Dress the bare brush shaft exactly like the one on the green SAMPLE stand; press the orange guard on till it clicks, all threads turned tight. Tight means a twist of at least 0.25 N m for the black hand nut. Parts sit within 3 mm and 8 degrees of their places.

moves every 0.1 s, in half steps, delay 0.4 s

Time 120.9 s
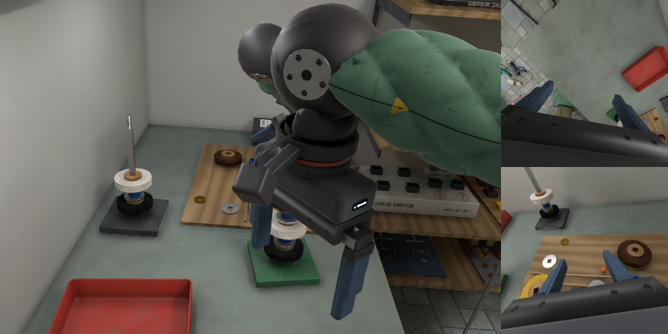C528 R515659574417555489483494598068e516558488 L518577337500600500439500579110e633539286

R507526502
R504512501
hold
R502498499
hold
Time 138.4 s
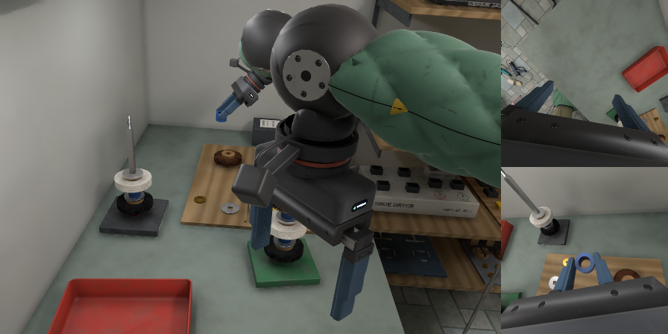C528 R483630574432571483476500597033e518546468 L518577337500600500439500579110e633539286

R435434429498482501500
R436434431500482500500
R434434430501482502500
R433438428501482502500
R435442429500484500500
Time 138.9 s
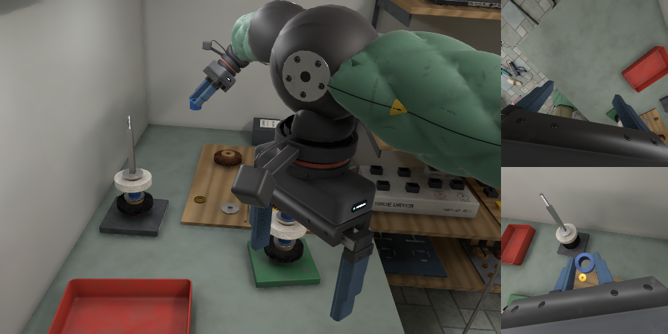C528 R464613554436571470458500591033e522538452 L518577337500600500439500579110e633539286

R430448427500486500500
R427458424498486501500
R432476426499488503500
R436492431501490502500e500516481
R450512445501494502500
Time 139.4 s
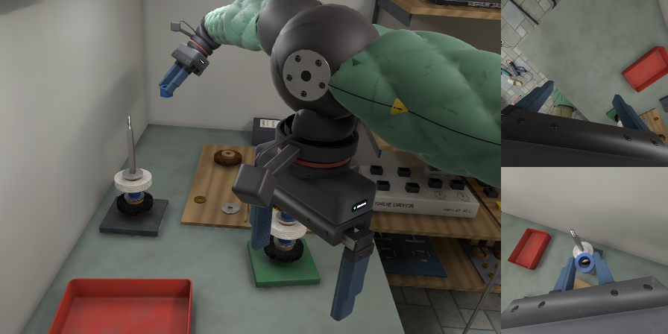C528 R445598535441571462445500584033e525534442 L518577337500600500439500579110e633539286

R462526458500496500500
R481534475
R492530488
R501522497
R504514501
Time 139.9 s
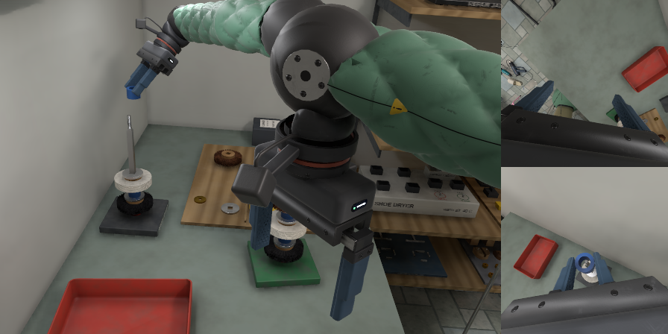C528 R430599520444571457439500579033e526536438 L518577337500600500439500579110e633538286

R504506501
hold
R504498501
hold
hold
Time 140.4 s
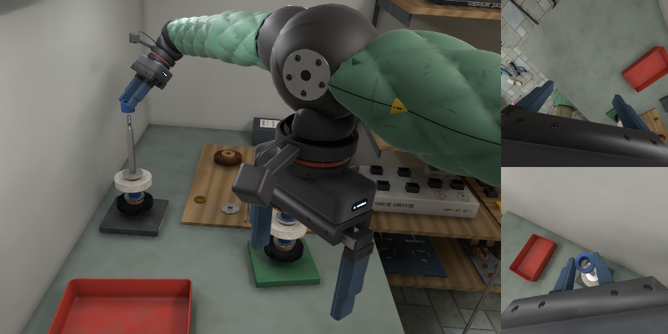C528 R429605518444571457439500579033e525539437 L518577337500600500439500579110e634538286

hold
R502504499
R504512499
R504520501
R504522501
R502526499
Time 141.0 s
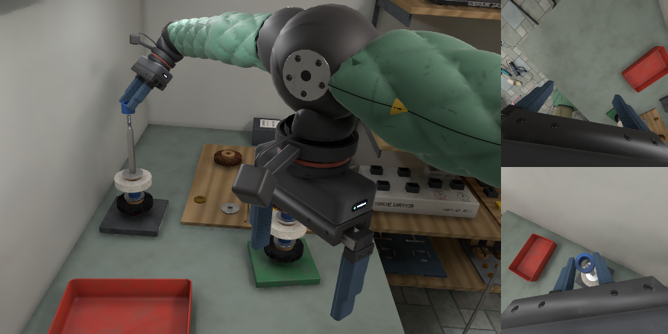C528 R429606518444571457439500579033e525540437 L518577337500600500439500579110e633538286

R504530499
R504532499
R504530501
R504530501
R504532501
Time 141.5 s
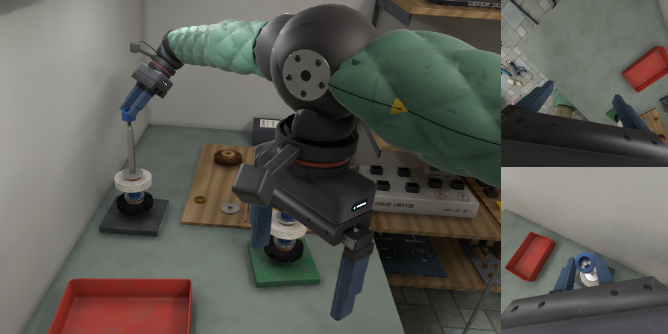C528 R428613518444571457439500579033e524544437 L518577337500600500439500579110e633538286

R502544499e491532510
R502556499e489542510
R504570499e487552511
R504576501
R504574501
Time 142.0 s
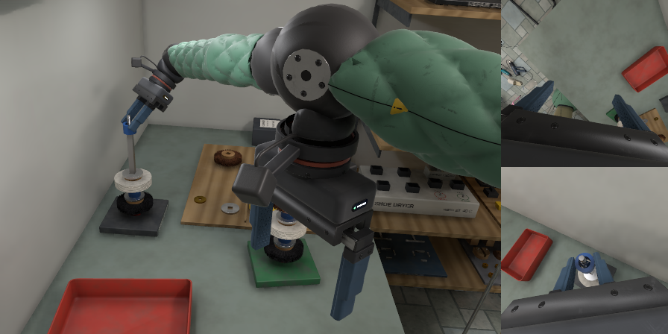C528 R429622518444571457439500579033e522549438 L518577337500600500439500579110e634538286

R504566501
R504552499
R504540499
R504526499
R504518501
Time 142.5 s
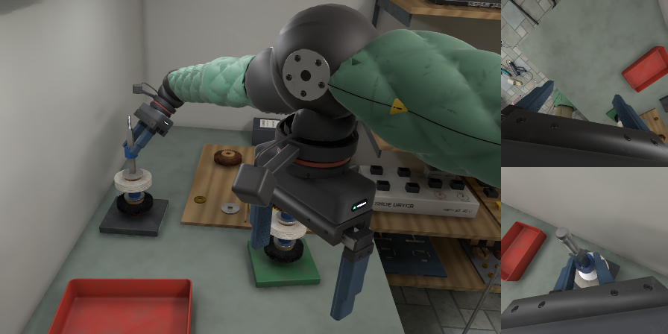C528 R429639518444571457439500579033e520557439 L518577337500600500439500579110e633538286

R503506501
hold
hold
hold
R502498499500500500513
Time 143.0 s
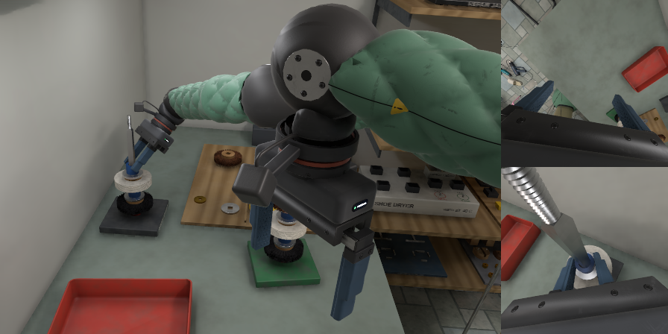C528 R429650518444571457439500579033e519564440 L518577337500600500439500579110e634538285

hold
hold
hold
R513486506
R524468515
R539450527
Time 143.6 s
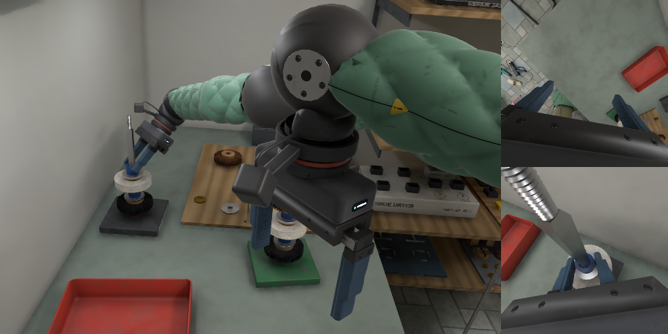C528 R429650518444571457439500579046e519564441 L518577337500600500439500579110e633539286

R553438539
R571442547500502500522e500472513
R586454553500506500500
R595476554500512500500
R602494556500514500500
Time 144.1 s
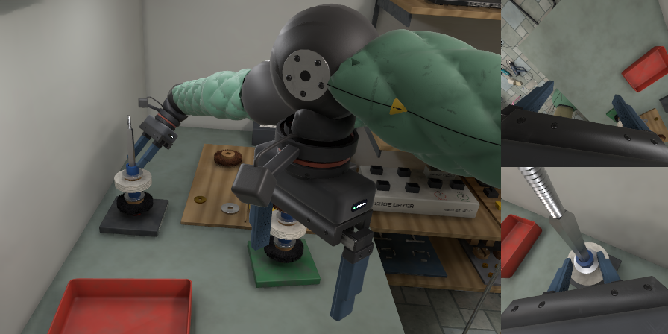C528 R434644522444571457439500579046e520560441 L518577337500600500439500579110e634538285

R603510553500516500500
R607520554500516500500
R607524552500518500500
R604524551500518500500
R602522550500520500500
